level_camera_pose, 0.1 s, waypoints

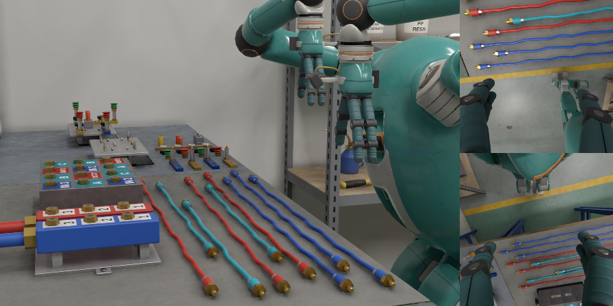R 180 167 1457, 0 100 0, 11 0 -99, 126, tips 0 -75 146, 12 74 147, -12 74 147. L 216 215 1107, 0 100 0, -12 0 99, 126, tips 0 75 145, 12 -74 147, -12 -74 147. Base. Camera 395, 0 20 98, 100 0 0
R545542614500600500511500401126t500500500i500500500m500500500 L554554527500600500488500599126t500500500i500500500m500500500 B500500500

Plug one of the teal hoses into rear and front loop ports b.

B512533506
